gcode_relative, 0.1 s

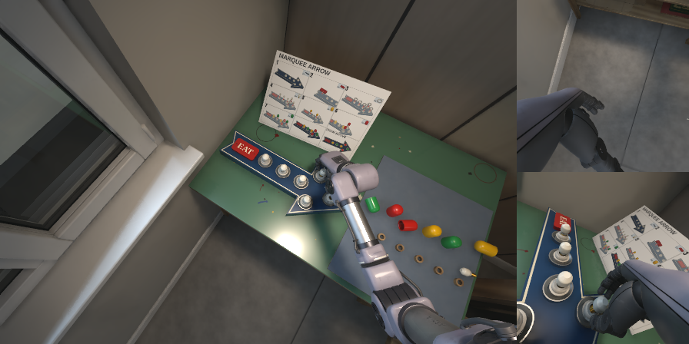R 463 -330 896, 0 -1 -100, 100 7 0, 35, tips 15 22 125, 23 72 125, 5 72 125, -11 40 66, -27 38 59. L -168 257 660, -79 -9 -61, -61 -3 79, 96, tips 15 12 123, 26 -105 124, 5 -106 125, -16 -106 122, -40 -102 103. Base. Camera 214 -15 1733, 35 -10 -93, -27 -96 0

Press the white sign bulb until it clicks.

T1 G91 G1 X-0.4 Y-0.2 Z-0.1 A-0.1 B0.1 C11.6 S35.5
